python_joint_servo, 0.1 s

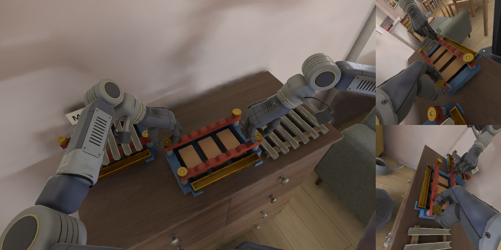R joints 70 67 -92 122 79 -65 -16, 363 -129 1024, 0 0 -100, 42 91 0, 17, tips 8 30 123, 25 59 125, 6 65 125, -10 43 56, -22 41 51. L joints 34 77 -82 69 111 -82 -76, 503 104 1026, 0 0 -100, 31 95 0, 18, tips 22 -30 124, 23 -64 126, 5 -63 124, -10 -43 56, -22 -42 51. Torso joints 666. Base. Camera 115 224 1588, 56 -28 -78, -53 -85 -7
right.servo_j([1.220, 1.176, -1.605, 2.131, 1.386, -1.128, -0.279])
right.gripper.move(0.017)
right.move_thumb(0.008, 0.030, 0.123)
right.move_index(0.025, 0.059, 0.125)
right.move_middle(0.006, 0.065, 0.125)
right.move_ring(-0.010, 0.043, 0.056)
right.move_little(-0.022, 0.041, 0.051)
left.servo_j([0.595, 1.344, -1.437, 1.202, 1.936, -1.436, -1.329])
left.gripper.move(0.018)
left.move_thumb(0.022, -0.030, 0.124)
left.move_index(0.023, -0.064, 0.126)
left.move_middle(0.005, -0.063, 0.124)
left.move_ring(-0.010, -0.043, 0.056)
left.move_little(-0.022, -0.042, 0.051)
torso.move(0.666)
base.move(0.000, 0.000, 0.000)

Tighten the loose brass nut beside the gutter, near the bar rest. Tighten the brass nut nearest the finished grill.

right.servo_j([1.241, 1.145, -1.637, 2.229, 1.122, -1.135, 0.109])
right.gripper.move(0.002)
right.move_thumb(0.023, 0.055, 0.114)
right.move_index(0.022, 0.049, 0.121)
right.move_middle(0.006, 0.050, 0.118)
right.move_ring(-0.011, 0.042, 0.056)
right.move_little(-0.021, 0.041, 0.052)
left.servo_j([0.475, 1.368, -1.428, 1.041, 1.967, -1.620, -1.612])
left.gripper.move(0.003)
left.move_thumb(0.013, -0.055, 0.115)
left.move_index(0.021, -0.050, 0.121)
left.move_middle(0.006, -0.053, 0.120)
left.move_ring(-0.011, -0.042, 0.057)
left.move_little(-0.021, -0.041, 0.052)
